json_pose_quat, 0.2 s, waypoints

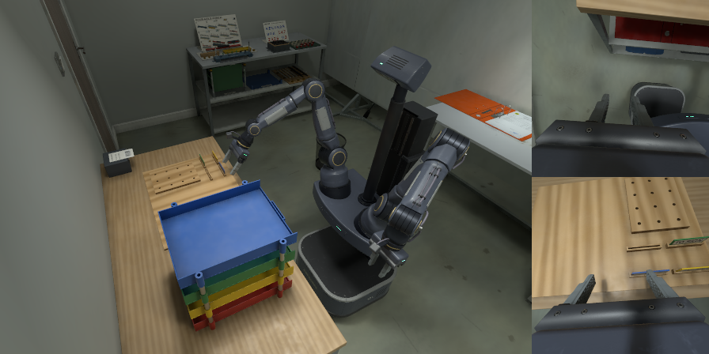R 540 -367 80, 60 0 -80, 0 -100 0, 93. L 301 381 105, 14 0 -99, 0 -100 0, 40. Base. Camera 881 719 977, -34 -68 -65, -90 44 0
{"right": {"position": [0.540, -0.367, 0.080], "rotation": [0.002, -0.949, 0.003, -0.314], "gripper": 0.093}, "left": {"position": [0.301, 0.381, 0.105], "rotation": [0.000, 0.997, -0.002, 0.072], "gripper": 0.040}, "base": [0.000, 0.000, 0.000]}

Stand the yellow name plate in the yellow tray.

{"right": {"position": [0.545, -0.422, 0.079], "rotation": [0.002, -0.946, 0.003, -0.325]}}
